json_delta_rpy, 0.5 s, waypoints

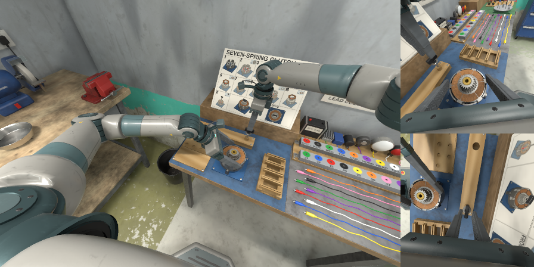R 701 -12 121, 0 0 -100, 100 -8 0, 28. L 549 30 78, 30 -64 -71, -90 -43 0, 111. Base. Camera 131 29 633, 63 24 -74, 35 -94 0

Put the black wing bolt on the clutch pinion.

{"right": {"position": {"x": -0.9, "y": -0.4, "z": -25.3}}, "left": {"position": {"x": 0.4, "y": 0.0, "z": 5.9}, "rotation": {"roll": 0.1, "pitch": 0.0, "yaw": 0.0}, "grip": 0.96}, "base": {"forward": -0.2, "left": 0.0, "turn_left": 0.0}}
